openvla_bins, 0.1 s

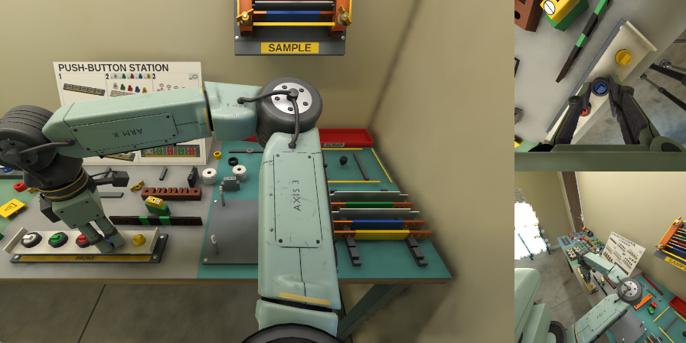R -313 133 478, -1 73 68, 58 56 -59, 30. Base. Camera 484, 0 -73 -69

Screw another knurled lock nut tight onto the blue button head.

128 128 128 128 98 99 85 128 128 128
